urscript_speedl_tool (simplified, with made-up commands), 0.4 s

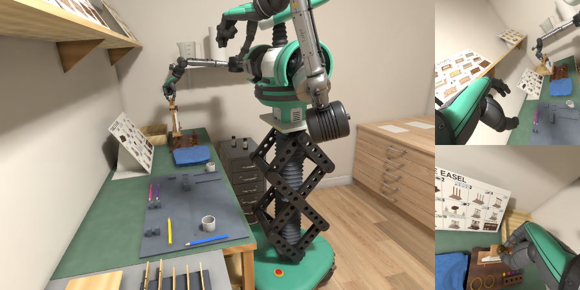R -296 233 1503, 7 99 -13, -94 10 32, 6, tips 15 32 125, 15 61 126, 7 44 74, -10 40 66, -21 39 60. L 42 -11 758, -37 87 33, 63 50 -59, 57, tips 15 -11 124, 23 -83 126, 6 -82 126, -10 -40 66, -21 -39 59. Base. Camera 1315, -3 34 94, 100 8 0

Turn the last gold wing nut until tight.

right: speedl(in_tool([0.006, 0.000, -0.014, 0.01, -0.61, -1.87]), a=5)
right: rq_move(241)
right: set_thumb([0.000, 0.000, 0.000])
right: set_index([0.000, 0.000, 0.000])
right: set_middle([0.000, 0.000, 0.000])
right: set_ring([0.000, 0.000, 0.000])
right: set_little([0.000, 0.000, 0.000])
left: speedl(in_tool([0.000, 0.000, 0.000, 0.00, 0.00, 0.00]), a=5)
left: rq_move(104)
left: set_thumb([0.000, 0.000, 0.000])
left: set_index([0.000, 0.000, 0.000])
left: set_middle([0.000, 0.000, 0.000])
left: set_ring([0.000, 0.000, 0.000])
left: set_little([0.000, 0.000, 0.000])
set_base([0.000, 0.000, 0.000])
